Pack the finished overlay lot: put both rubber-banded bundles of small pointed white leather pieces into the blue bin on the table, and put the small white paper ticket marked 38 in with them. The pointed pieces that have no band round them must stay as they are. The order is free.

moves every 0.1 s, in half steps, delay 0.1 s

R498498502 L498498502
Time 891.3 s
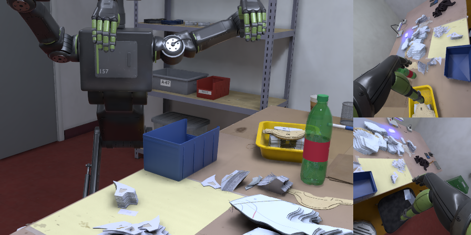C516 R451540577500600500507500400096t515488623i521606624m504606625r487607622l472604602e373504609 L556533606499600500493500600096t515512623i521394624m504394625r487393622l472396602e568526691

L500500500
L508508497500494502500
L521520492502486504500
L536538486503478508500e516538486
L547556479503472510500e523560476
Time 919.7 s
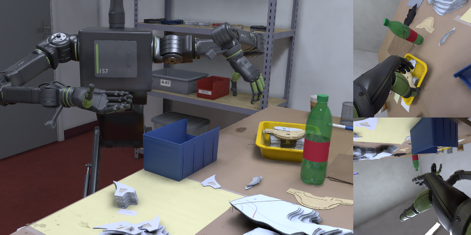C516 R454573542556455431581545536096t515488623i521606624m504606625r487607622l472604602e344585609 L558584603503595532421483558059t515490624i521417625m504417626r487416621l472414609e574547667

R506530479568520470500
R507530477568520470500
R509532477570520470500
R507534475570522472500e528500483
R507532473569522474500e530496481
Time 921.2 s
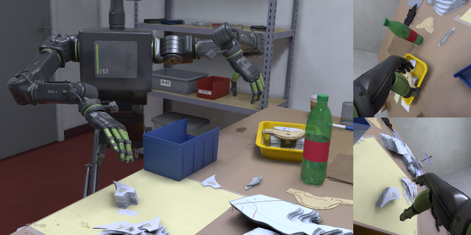C516 R460611518505593463576472441096t515488623i521606624m504606625r487607622l472604602e377579594 L558584603503595532421483558059t515490624i521417625m504417626r487416621l472414609e574547667

R502524480540534499500
R500520486532528502500
R499512490524524503500e567464498
R499506494516518504500e555464498
R498500496508510503500
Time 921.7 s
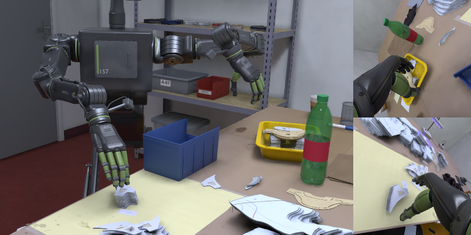C516 R461619514500600499554499416096t515488623i521606624m504606625r487607622l472604602e398571593 L558584603503595532421483558059t515490624i521417625m504417626r487416621l472414609e574547667

hold
hold
hold
hold
R496498504
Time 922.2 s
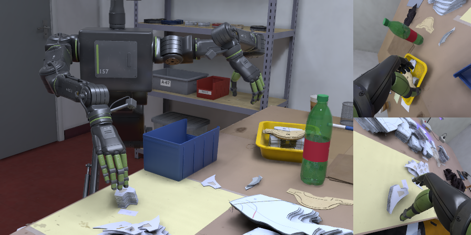C516 R461619514499600503551503414096t515488623i521606624m504606625r487607622l472604602e402569593 L558584603503595532421483558059t515490624i521417625m504417626r487416621l472414609e574547667

R495496506
hold
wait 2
Rm500499500
Ri498500500m500485500r500492501l500499501
Ri496500500m500453485r500462496l502480507
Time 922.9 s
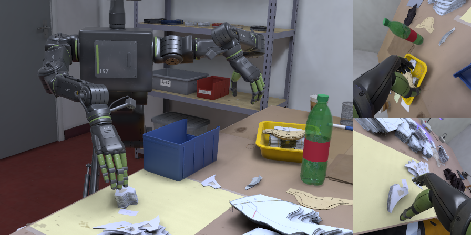C516 R461619514499600503551503414096t515488623i521606624m504606625r487607622l472604602e401569593 L558584603503595532421483558059t515490624i521417625m504417626r487416621l472414609e574547667

Ri495500500m501445465r502437471l505448498
Rm502459453r502447450l507438471
Ri498500500m502483465r502474452l505459452
Rr501496473
Rm501499495
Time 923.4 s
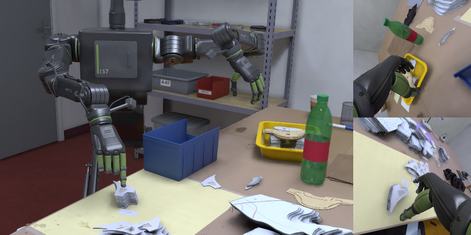C516 R461619514499600503551503414072t515488623i516604624m506545580r489540576l479538578e401569593 L558584603503595532421483558059t515490624i521417625m504417626r487416621l472414609e574547667

Rr500501497l500501496
R496506504500500498500r500500499l501500498
R494524503502500496500l501500498e500506502
R492540503503498494500e498508502
R492548503503498492500e502514502
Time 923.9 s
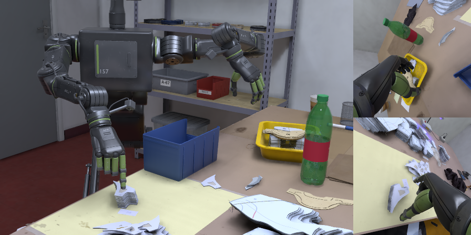C516 R461622514500600504551503414072t515488623i515606624m507544575r490540566l479538560e400570593 L558584603503595532421483558059t515490624i521417625m504417626r487416621l472414609e574547667

R492548503503498492500e508518503
R496540504502500496500
R498530502
R500520504
R498512504
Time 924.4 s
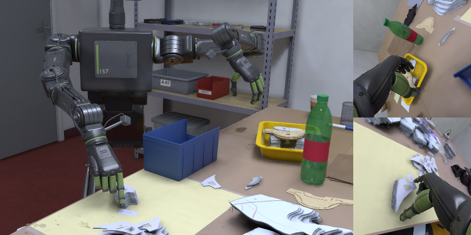C516 R460634514504600506552503414072t515488623i515606624m507544575r490540566l479539560e402574594 L558584603503595532421483558059t515490624i521417625m504417626r487416621l472414609e574547667

hold
hold
hold
R498498502
R498500502
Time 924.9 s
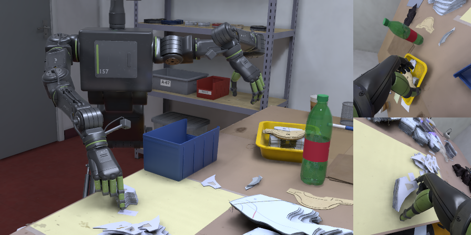C516 R460636515504600506552503414072t515488623i515606624m507544575r490540566l479539560e403574594 L558584603503595532421483558059t515490624i521417625m504417626r487416621l472414609e574547667

R498502504
R498504504
hold
hold
hold
hold
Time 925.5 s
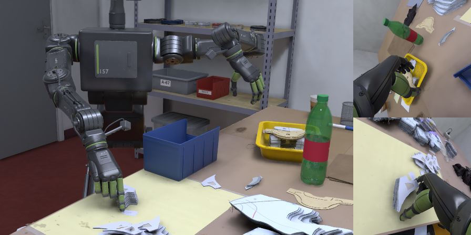C516 R460637515504600506552503414072t515488623i515606624m507544575r490540566l479539560e403575595 L558584603503595532421483558059t515490624i521417625m504417626r487416621l472414609e574547667

R498502502
R498504502
R498504504
hold
hold
R491504505
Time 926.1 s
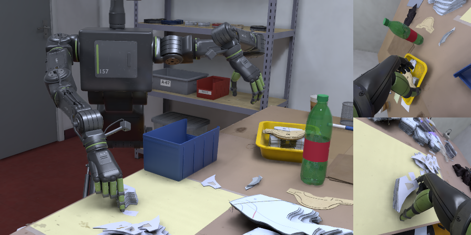C516 R460637514505600505552502414072t515488623i515605624m507544575r490540566l479539560e404575595 L558584603503595532421483558059t515490624i521417625m504417626r487416621l472414609e574547667

R483504506
R473502507
R461502508
R448502510502496502500
R438504515502490502500i499497501
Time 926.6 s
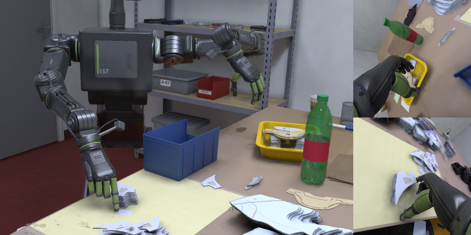C516 R454637515505600505552502415073t515488623i516608623m507544575r490540566l479539560e396577594 L558584603503595532421483558059t515490624i521417625m504417626r487416621l472414609e574547667

R431504520500482502500
R431504526500474504500i499496501
R432502528499472506500i499495502
R438502527499472506500i499494502
R447504524500474504500
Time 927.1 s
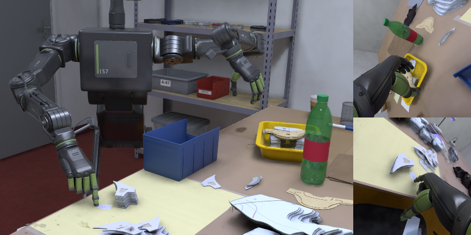C516 R437637520501600503568502427073t515488623i515608623m507544575r490540566l479539560e375580595 L558584603503595532421483558059t515490624i521417625m504417626r487416621l472414609e574547667

R453504521502478504500i500494502
R460502518502482504500
R464504514502484504500
R472504513502488502500i501494502
R479504510502492502500
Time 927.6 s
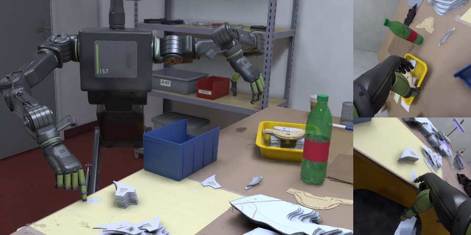C516 R427637524499600502580502441073t515488623i514606623m507544575r490540566l479539560e365581597 L558584603503595532421483558059t515490624i521417625m504417626r487416621l472414609e574547667

R485504508502494502500
hold
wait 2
Ri501495502
R498498502500500500500
R496496502500500502500
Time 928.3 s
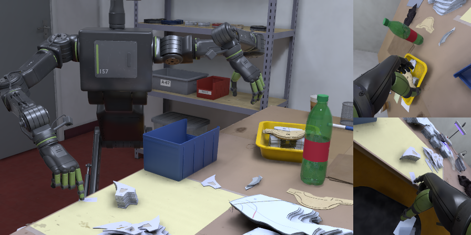C516 R426637525499600502582502443072t515488623i515605624m507544575r490540566l479539560e363581598 L558584603503595532421483558059t515490624i521417625m504417626r487416621l472414609e574547667

R496494504502500504500i501497501
hold
Ri500500499
R498498502i500503499
Ri500505498
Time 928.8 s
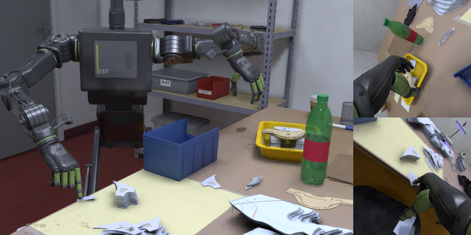C516 R425636525497600502582503443069t515488623i516599626m507544575r490540566l479539560e363581598 L558584603503595532421483558059t515490624i521417625m504417626r487416621l472414609e574547667

Ri500506498
R500498500i500507497
R504496496i500508497
R511490495500498498500
R515486492498496496500i499505498
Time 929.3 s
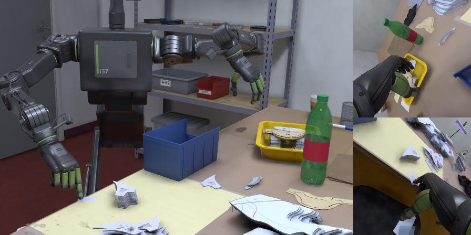C516 R425636525497600502582504443071t515488623i516602625m507544575r490540566l479539560e364581598 L558584603503595532421483558059t515490624i521417625m504417626r487416621l472414609e574547667

R515492492493492487500i499503499
R515500496489486477500i500502499
R512508497485482472500
R513508495485480472500
R513508495485482474500
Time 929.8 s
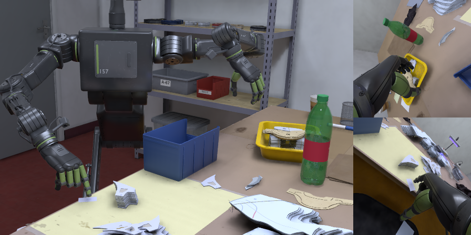C516 R431636522512599495587487452072t515488623i515605624m507544575r490540566l479539560e366585599 L558584603503595532421483558059t515490624i521417625m504417626r487416621l472414609e574547667

R513508495487484474500
R510506497490486479500
R508506497492488485500
R504502498495494491500
hold
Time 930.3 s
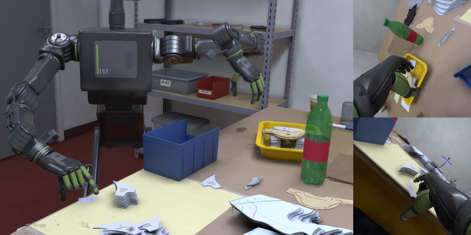C516 R435638520534593488588464468072t515488623i516606623m507544575r490540566l479539560e371591600 L558584603503595532421483558059t515490624i521417625m504417626r487416621l472414609e574547667

R498498504498500500500
hold
hold
hold
R500498498t500503501i500494502
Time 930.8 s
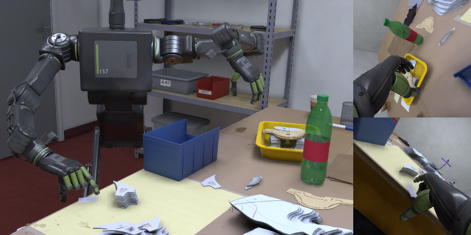C516 R435638520535593487587463469072t515488623i516606623m507544575r490540566l479539560e371592601 L558584603503595532421483558059t515490624i521417625m504417626r487416621l472414609e574547667

R502498498t500512501i500481502
R502498498t500511501
R500498498t500513500i500488500
R500500498t500511500i500489500
R500500498t500512500i500495500
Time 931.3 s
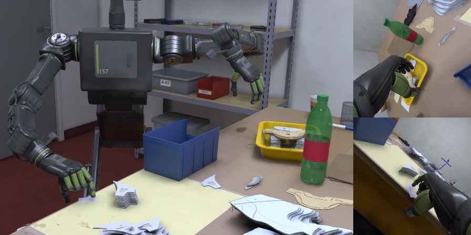C516 R436638520535593487587463469050t515500624i516587625m507544575r490540566l479539560e373591600 L558584603503595532421483558059t515490624i521417625m504417626r487416621l472414609e574547667

R500500498t500512500i500495500
R500502500t500501500
Rt500508500i500488499m500500498r500500499l500501499
R498502502t500502500i500497500m500500499r500501500l500501500
Rt500503500r500501500
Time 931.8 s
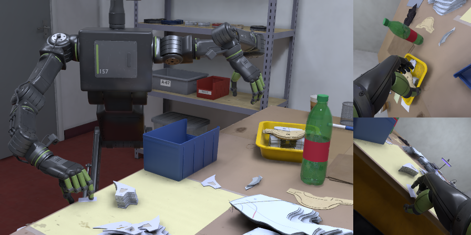C516 R436639519535593487587463469033t515513625i516578625m507544574r490540566l479539559e375591600 L558584603503595532421483558059t515490624i521417625m504417626r487416621l472414609e574547667

R498502502t500501500r500500501
Ri499502500
hold
hold
Rt500504500i500497500
Rt500505500i500495500
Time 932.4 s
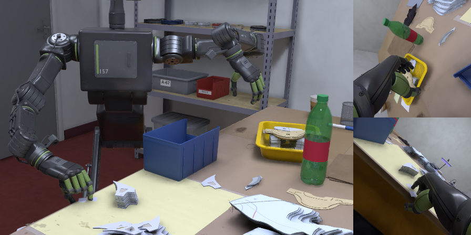C516 R436640519535593487587462469029t515517625i515578625m507544574r490540567l479539560e376591600 L558584603503595532421483558059t515490624i521417625m504417626r487416621l472414609e574547667

Rt500505500
Rt500504500i501495500
Rt500504500i501494500
Rt500504500
Rt500504500i500494500
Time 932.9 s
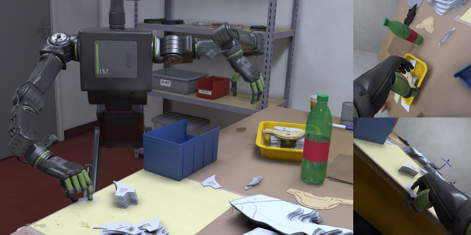C516 R436639519536593487587462469022t515524625i515576626m507544574r490540567l479539560e376591599 L558584603503595532421483558059t515490624i521417625m504417626r487416621l472414609e574547667

Rt500504500i500493500
Rt499504500
Rt499504500i500492499
R496502502t500504500i501490499
Rt500504500
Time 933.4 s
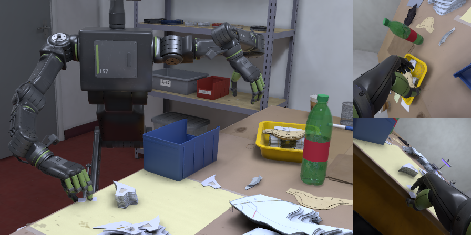C516 R437639519536592487587462469014t515529625i514574626m507544574r490540567l479539560e376591599 L558584603503595532421483558059t515490624i521417625m504417626r487416621l472414609e574547667

Rt500505500
Rt500504500i501491499
R496502504t500505500
Rt500505500i501491499
Rt500505500i501491500
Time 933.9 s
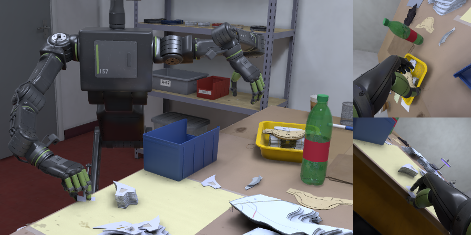C516 R437639519536592487587462469006t515536625i515569626m507544574r490540567l479539560e375591599 L558584603503595532421483558059t515490624i521417625m504417626r487416621l472414609e574547667

R496502502t500505499i501491499
Rt500505500i501490499
Rt500504499i501491498r500500499
Rt501508497i502486496m500500499r500500498l500500499
R496502502t501513495i503482495m500500497r500500497l500500497
Rt501514495i503481495r500500497l501500497
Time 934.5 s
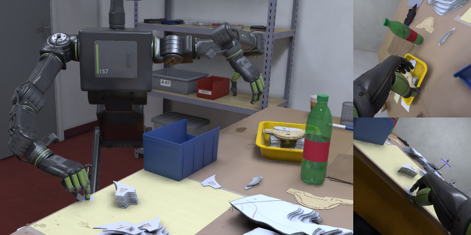C516 R436638519536592487587462469000t515540625i515565626m507544574r490540566l479539559e375591599 L558584603503595532421483558059t515490624i521417625m504417626r487416621l472414609e574547667

R498502504i502485496m500500497r500500497
R500502504t500506498i501494498m500500497r500500497l501501498
R500500502i501494498m500500497r500500497l500500498
R500498502m500500497r500501498l500500498
R500496502
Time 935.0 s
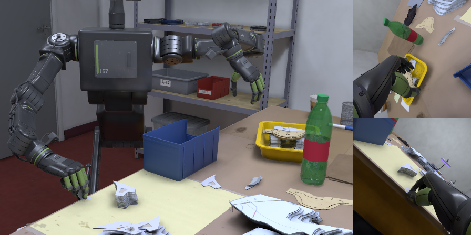C516 R436638519536593487587462469000t516544624i516558625m507544569r490540561l479540555e375590600 L558584603503595532421483558059t515490624i521417625m504417626r487416621l472414609e574547667

hold
hold
R500496502l500501500
R500494502t499504499i500496499r500501499l500501499
R500494502
R498492502
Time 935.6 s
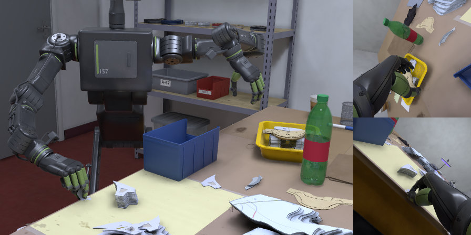C516 R436637519535593487587463469000t516544624i516558625m507544567r490541560l479541554e374590600 L558584603503595532421483558059t515490624i521417625m504417626r487416621l472414609e574547667

hold
R498492502
R500486502t500504498m500500499
R500476500
R508462499502502502500
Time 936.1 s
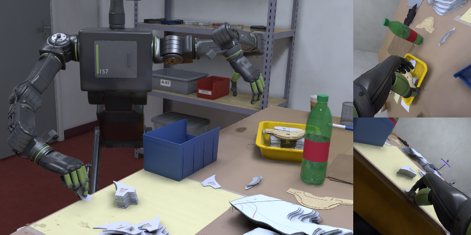C516 R436635519535593487587463469000t516544624i516558625m507544567r490542559l479541553e373590599 L558584603503595532421483558059t515490624i521417625m504417626r487416621l472414609e574547667

R521448496503506506500
R535440492505508511500t500505499r499500499
R544434489505512513500
R546436489505512513500
R541442491505510511500
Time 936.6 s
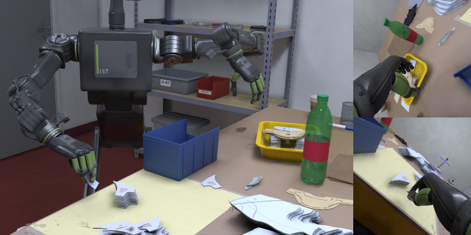C516 R443622517527595489588470462000t516544624i516558625m507544566r490542559l478541553e375582596 L558584603503595532421483558059t515490624i521417625m504417626r487416621l472414609e574547667

R533452492505510511500i501495498
R525462495503508508500
R512478497502504504500
R504490500
hold
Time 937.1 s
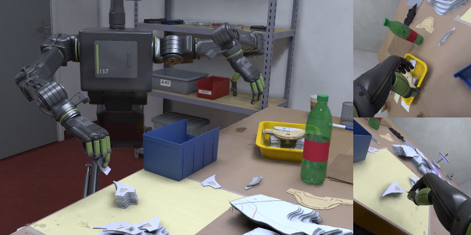C516 R451611514518598491587479455000t516544624i516558625m507544566r490542559l478541553e382573592 L558584603503595532421483558059t515490624i521417625m504417626r487416621l472414609e574547667

R498498502
R500496504
R508490515
R519480528500500502500e484490498
R529470542502502502500
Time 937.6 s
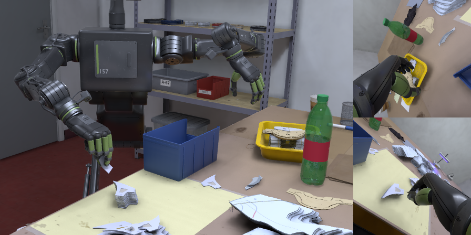C516 R453610516518598491587479455000t516544624i516558625m507544566r490542559l478541553e382573592 L558584603503595532421483558059t515490624i521417625m504417626r487416621l472414609e574547667

R538462551502502502500
R549456560502502504500t500505498i501494498
R555452567504502504500t500506498i501493498m500500499r500501499l500500499
R560458575504500504500t500507497i501491497m500501498r500501498
R564462578504500504500t500509497i501490497l500501498
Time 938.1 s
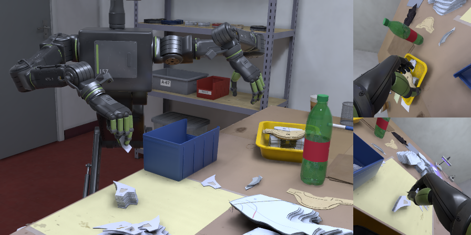C516 R466599532514599492587484453000t516544624i516558625m507544565r490542558l478541553e378568592 L558584603503595532421483558059t515490624i521417625m504417626r487416621l472414609e574547667

R564470578504502504500t501510496i502489496m500501498
R565476580504502504500t501511496i502488496r500501499
R565484582504502504500
R565488580502502504500e542482499
R565494580502502504500e550480500
